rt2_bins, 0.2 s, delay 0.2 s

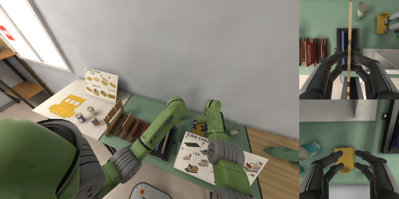R 636 -169 128, 0 0 -100, -1 100 0, 29, tips 18 -22 147, 18 23 147, -18 22 147, -18 -22 146. L 500 40 264, 26 3 -97, 0 -100 -3, 0, tips 18 8 146, 18 -8 146, -18 -8 146, -18 8 146. Base. Camera 108 30 881, 64 26 -73, 37 -93 0

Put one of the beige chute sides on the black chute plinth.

0 128 128 128 128 128 128 196 128 128 128 128 128 128 128 128 128 128 128 128 129 127 114 129 126 128 254 128 128 128 128 128 128 128 128 128 128 128 128 128 128 128
